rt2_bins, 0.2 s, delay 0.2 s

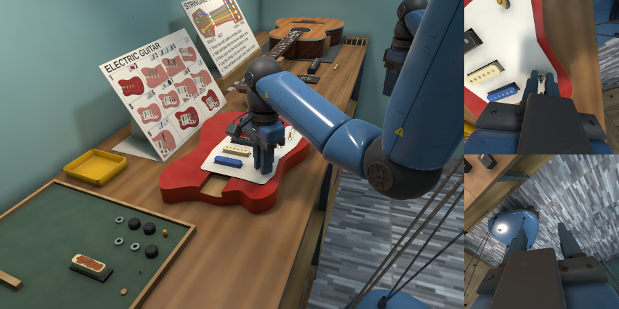R 355 -386 114, 1 0 -100, -5 -100 0, 60. L 428 138 67, 0 0 -100, -97 24 0, 17. Base. Camera 8 630 529, 61 -57 -55, -70 -71 -4

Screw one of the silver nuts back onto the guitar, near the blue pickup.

0 128 128 128 128 128 128 92 128 128 128 129 128 43 254 128 128 128
